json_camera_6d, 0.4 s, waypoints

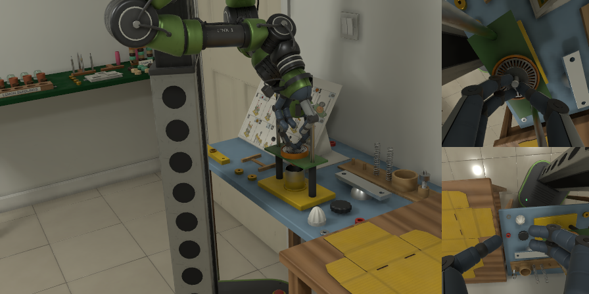R 179 -36 1283, 6 93 37, -48 -29 82, 36, tips 0 -27 130, 12 26 130, -12 26 130. L 213 -9 1538, 2 91 41, 100 0 -4, 1, tips 0 10 145, 12 -12 147, -12 -5 145. Base. Camera 732, -7 -93 -37
{"right": {"position": [0.179, -0.036, 1.283], "rotation": [-0.872, 0.232, -0.430, -0.485, -0.295, 0.824], "gripper": 0.036, "thumb": [0.000, -0.027, 0.130], "index": [0.012, 0.026, 0.130], "middle": [-0.012, 0.026, 0.130]}, "left": {"position": [0.213, -0.009, 1.538], "rotation": [0.039, -0.410, 0.911, 0.999, 0.001, -0.042], "gripper": 0.001, "thumb": [0.000, 0.010, 0.145], "index": [0.012, -0.012, 0.147], "middle": [-0.012, -0.005, 0.145]}, "base": [0.000, 0.000, 0.000]}

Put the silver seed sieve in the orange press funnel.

{"right": {"position": [0.179, -0.036, 1.284], "rotation": [-0.872, 0.232, -0.430, -0.485, -0.294, 0.824], "gripper": 0.036, "thumb": [0.000, -0.027, 0.129], "index": [0.012, 0.026, 0.130], "middle": [-0.012, 0.024, 0.130]}, "left": {"position": [0.213, -0.001, 1.541], "rotation": [0.039, -0.410, 0.911, 0.999, 0.001, -0.043], "gripper": 0.000, "thumb": [0.000, 0.006, 0.144], "index": [0.012, -0.005, 0.145], "middle": [-0.012, -0.005, 0.145]}, "base": [0.000, 0.000, 0.000]}
